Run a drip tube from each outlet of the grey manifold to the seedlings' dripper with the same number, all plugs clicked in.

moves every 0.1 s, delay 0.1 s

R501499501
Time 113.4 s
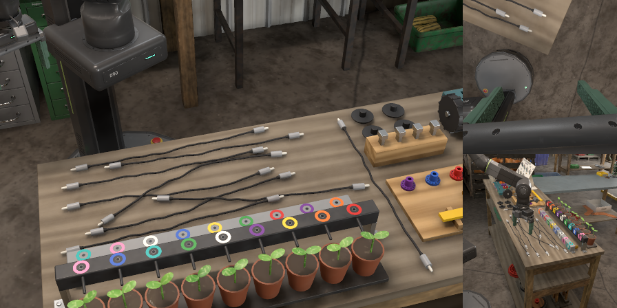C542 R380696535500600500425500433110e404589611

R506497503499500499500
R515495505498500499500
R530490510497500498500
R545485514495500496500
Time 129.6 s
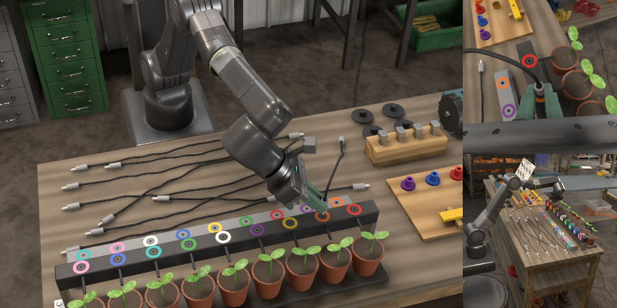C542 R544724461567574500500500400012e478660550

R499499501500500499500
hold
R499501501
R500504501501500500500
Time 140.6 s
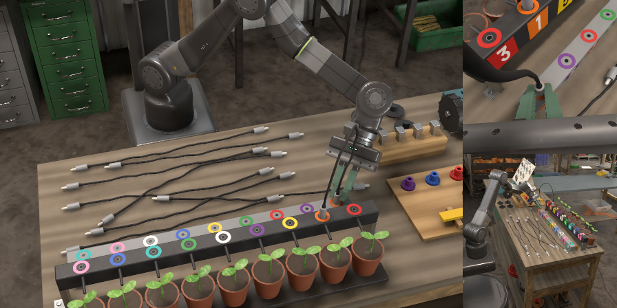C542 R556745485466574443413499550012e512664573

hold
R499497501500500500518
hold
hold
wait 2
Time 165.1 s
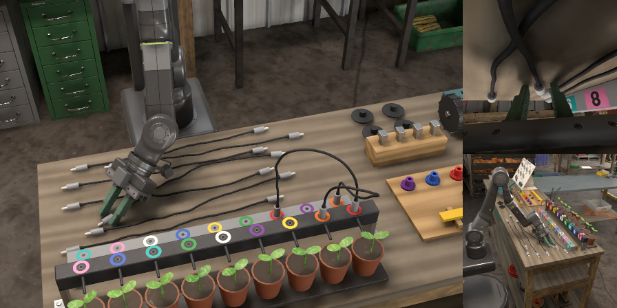C542 R426756481446567449569500427014e454646567

hold
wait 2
R500489500500501498500
R501477500501503495500
R508464500502505492500
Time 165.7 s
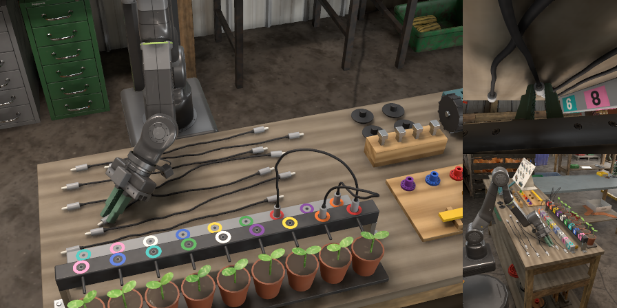C542 R426753481447568450568499426013e454644571

R516455498503506489500
R526452497503507485500
R535453496504509483500
R540453496505509482500
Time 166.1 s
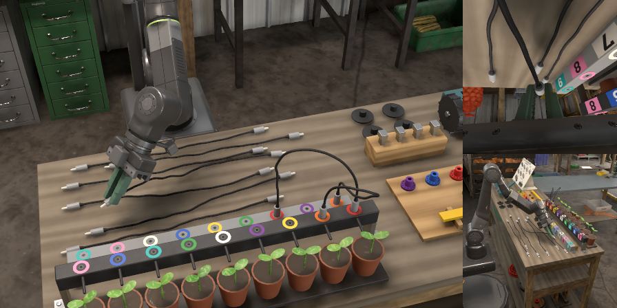C542 R432737480455578456561491421013e456640581

R542454495505509481500
R544455494505510480500
R546457493505510479500
R548461491505511477500
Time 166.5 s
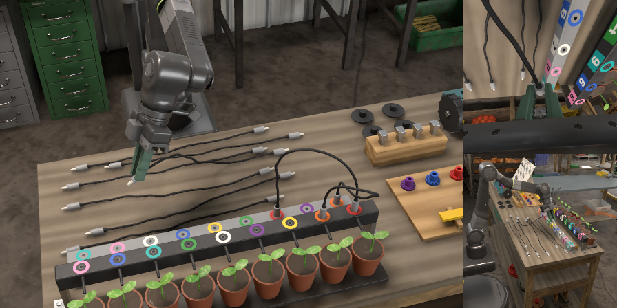C542 R453715478476592469544482412013e458639584

R551466489506512476500
R555478487507513475500
R557492486506513474500
R555511484506513475500
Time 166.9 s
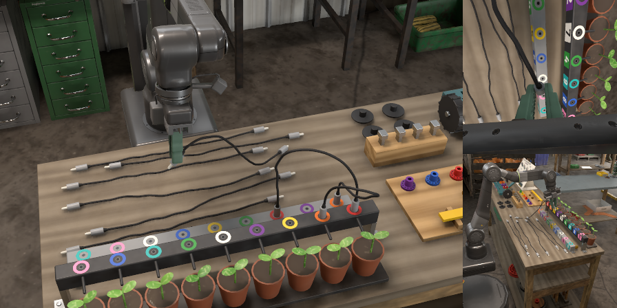C542 R476703473505598479520479404013e462642576

R551527483506512477500
R551534481505512478500
R553530481505512478500
R556522480505512478500
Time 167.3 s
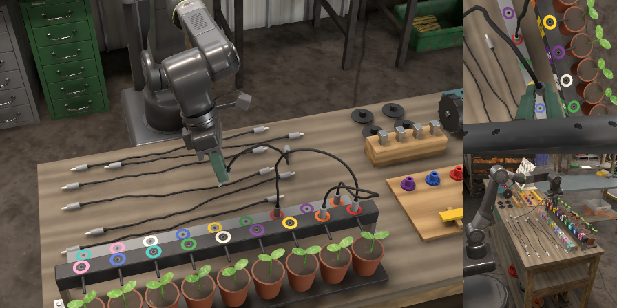C542 R500713466534593484498484401013e466647565

R558514479505512478500
R551512482505511480500
R539514487504510482500
R522515492503507487500
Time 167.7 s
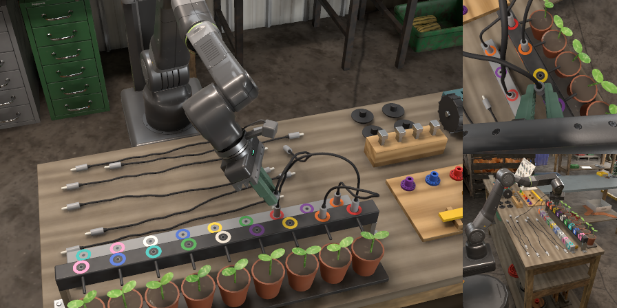C542 R523719458558580484480495402013e471653557

R507515497502505493500
R499511499501503497500
hold
R499502500
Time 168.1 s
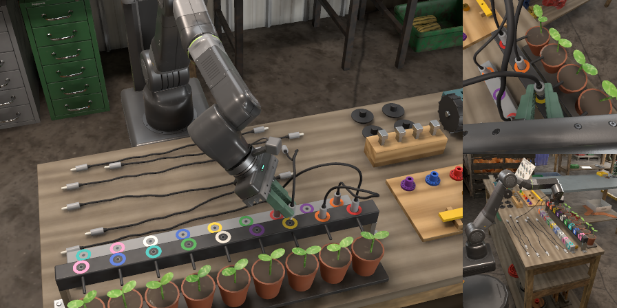C542 R527724457565574482474500404013e471654556

hold
hold
R499499501
hold
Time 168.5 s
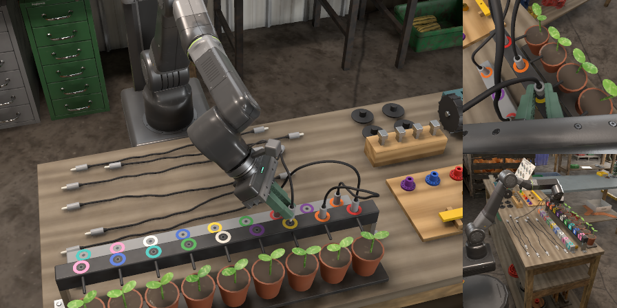C542 R527724457565574482473500404013e471654556

R499499502
hold
R499499501
hold
